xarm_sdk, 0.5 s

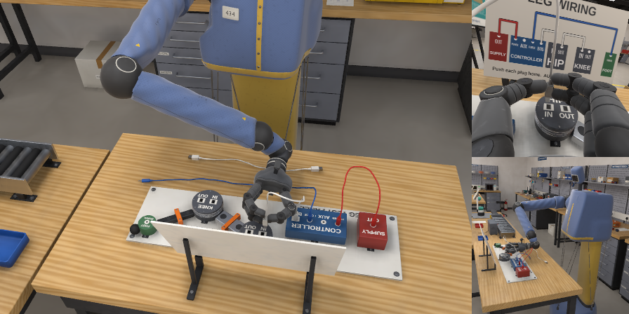R 799 238 111, 99 7 -8, 8 -99 10, 5, tips 0 -17 158, 15 10 159, -15 13 160. Base. Camera 1507 420 1028, -69 -25 -68, -30 95 -5
arm.set_servo_cartesian([799.0, 237.6, 110.8, 128.1, -82.7, 56.3])
arm.set_gripper_position(30)
arm.move_thumb(0.0, -16.6, 158.4)
arm.move_index(15.2, 10.0, 158.8)
arm.move_middle(-15.2, 12.6, 160.1)
base.move(0.0, 0.0, 0.0)

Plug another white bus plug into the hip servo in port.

arm.set_servo_cartesian([799.5, 239.1, 109.2, 128.6, -82.6, 55.8])
arm.set_gripper_position(0)
arm.move_thumb(0.0, 0.3, 147.3)
arm.move_index(15.2, -2.2, 151.6)
arm.move_middle(-15.2, -2.1, 151.3)
